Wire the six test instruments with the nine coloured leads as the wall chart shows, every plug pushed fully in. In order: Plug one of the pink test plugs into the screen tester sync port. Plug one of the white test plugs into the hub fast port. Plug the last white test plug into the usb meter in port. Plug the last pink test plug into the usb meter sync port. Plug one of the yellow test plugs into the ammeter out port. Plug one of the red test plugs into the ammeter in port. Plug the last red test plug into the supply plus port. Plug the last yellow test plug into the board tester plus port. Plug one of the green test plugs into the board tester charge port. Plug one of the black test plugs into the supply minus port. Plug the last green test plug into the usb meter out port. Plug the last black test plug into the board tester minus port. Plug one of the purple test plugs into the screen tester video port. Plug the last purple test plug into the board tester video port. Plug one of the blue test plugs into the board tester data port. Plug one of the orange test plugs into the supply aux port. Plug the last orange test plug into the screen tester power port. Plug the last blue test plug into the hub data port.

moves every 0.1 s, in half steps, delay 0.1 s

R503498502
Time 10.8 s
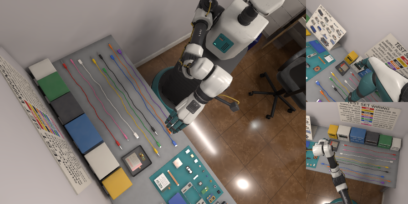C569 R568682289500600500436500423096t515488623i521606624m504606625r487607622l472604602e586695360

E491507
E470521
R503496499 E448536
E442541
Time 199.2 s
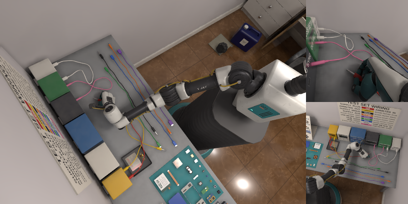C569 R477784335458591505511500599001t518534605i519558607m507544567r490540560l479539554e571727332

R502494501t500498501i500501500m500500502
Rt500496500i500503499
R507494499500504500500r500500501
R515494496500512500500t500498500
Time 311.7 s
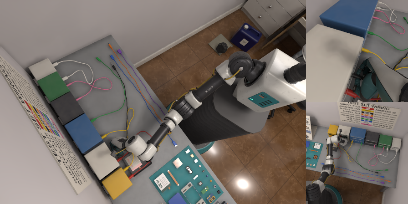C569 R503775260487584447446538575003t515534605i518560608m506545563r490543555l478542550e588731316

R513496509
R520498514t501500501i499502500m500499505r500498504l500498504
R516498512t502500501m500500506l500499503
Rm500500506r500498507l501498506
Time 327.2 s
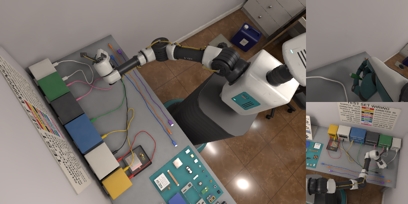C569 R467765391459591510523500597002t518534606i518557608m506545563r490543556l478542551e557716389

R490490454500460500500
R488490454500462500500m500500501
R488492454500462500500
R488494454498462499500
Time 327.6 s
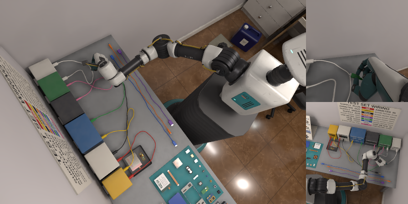C569 R464764381458591499496499600002t518534606i519557608m506546562r490543555l478543550e558715393

R488494454497460501500
R486496453499462502500
R487498451500462500500
R486502449500462500500r500500501l501499501
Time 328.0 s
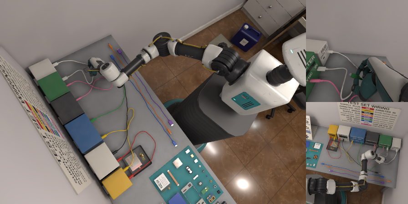C569 R462764372460591487470500595002t518534606i519557608m506546563r490543555l478543550e559714395

R485506446500460500500
R483512445499460502500i501491495
R482510447499464502500i501492495
R486510453500468500500t501509495i502490494
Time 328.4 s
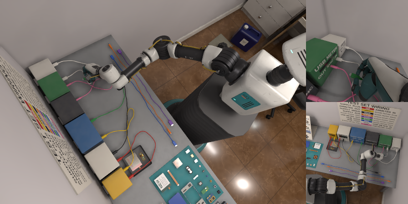C569 R458766361465591477445500584002t518534606i519557608m506546563r490543556l478542551e560718392

R491504470500480500500t501508496i502491495r500500499l500500499
hold
Ri499492495
hold
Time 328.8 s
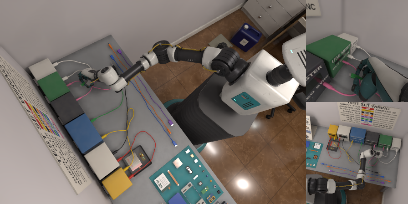C569 R456768354469591472433500575002t518534606i521557608m506546563r490543556l478542551e560721388

hold
hold
hold
R480516491499510502500
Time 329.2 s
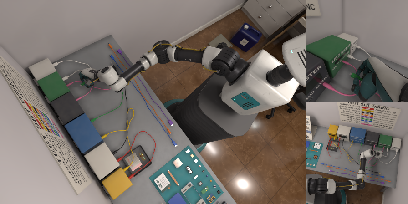C569 R456768354468591472434500575002t519534606i518558608m506546563r490543555l478542550e560721388

R458532479499518502500
R451536464498516499500
R456522462500510500500t500512494i502488493
R467510472t501514493i503486492
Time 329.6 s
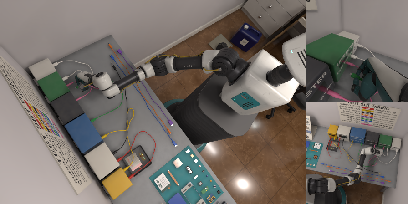C569 R448773350466590474440501580002t519534606i518558608m506546563r490543555l478542550e558727372

R481500481t501515492i503485491
R489496490
R494496492t500510495i502489494m500500499r500501500
R498496495t500509496i501490495
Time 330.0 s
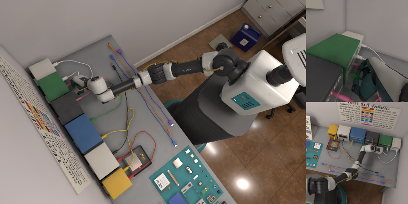C569 R443775346466590475442500581002t518534606i519557608m506546563r490543555l478542550e554726359

R499496496
hold
R499496497t501510495i502489494m500500501
R499496497t502512494i503487493
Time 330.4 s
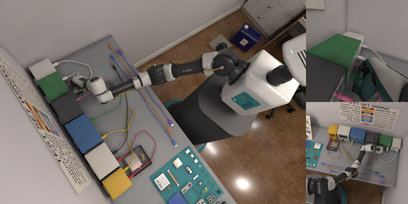C569 R443775346465590475442500581002t517534606i518557609m506546562r490543555l478542550e554726357

R499494496500498500500t502514493i503486491
R500494494t503516492i504484490
Rt503518490i504483488
Rt503519489i504481487
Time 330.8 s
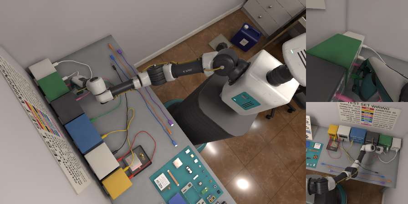C569 R442775346466591475441500581002t517534606i518557609m506546563r490543555l478542550e553725357

hold
hold
R501494490
R501492485
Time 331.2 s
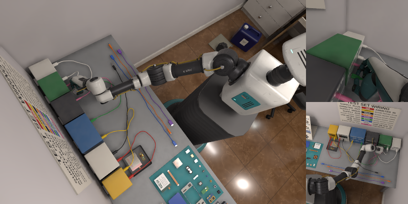C569 R442775346466591475441500581002t517534606i519558609m506546563r490543555l478542550e553725356

R496492486499498502500
R492492491
R494494487
R498494482
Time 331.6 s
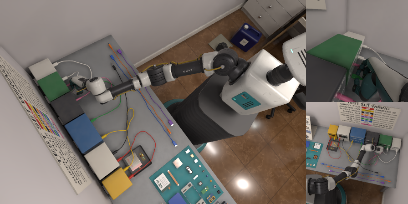C569 R442775346466591475441500581002t516535606i519558609m506546563r490543555l478542550e553725356

R495494484
R491494489
R491492489
R494492485
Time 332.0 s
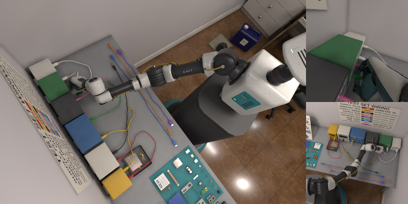C569 R441775345466591475441500581001t514535606i519558609m506546563r490543555l478542550e552724354

R497494484
hold
hold
hold
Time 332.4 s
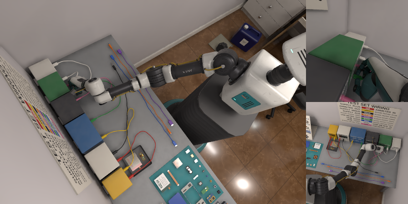C569 R441775345466591475441500581001t514535606i519558609m506546563r490543555l478542550e552724353

R501494485
R501494484
R502494482
R503494480
R499494483
